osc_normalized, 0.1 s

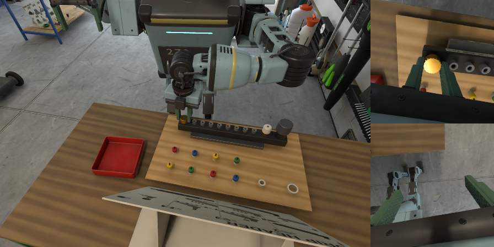R 253 -350 325, 0 0 -100, 0 -100 0, 110. L 414 -4 80, 0 0 -100, 23 97 0, 29. Base. Camera 942 42 629, -67 -5 -74, -7 100 -1

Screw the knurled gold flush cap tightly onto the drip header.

[0.000, 0.000, 0.000, 0.000, 0.000, 0.000, -1.00, 0.000, 0.000, 0.000, 0.000, -0.001, -0.166, 1.00, 0.000, 0.000, 0.000]
